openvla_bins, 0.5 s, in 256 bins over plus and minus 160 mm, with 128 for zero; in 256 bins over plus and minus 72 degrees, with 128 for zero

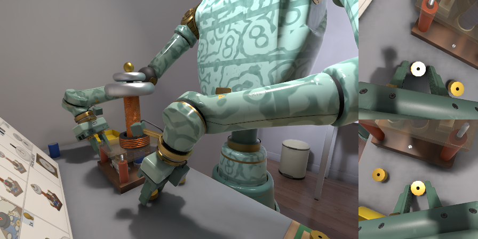R -272 117 601, 47 88 7, -28 23 -93, 29. L -62 167 378, -38 81 44, 54 -19 82, 42. Base. Camera 1046, -2 -97 -23

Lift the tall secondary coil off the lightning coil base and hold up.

127 125 127 128 128 128 96 130 123 126 128 128 128 98 128 128 128
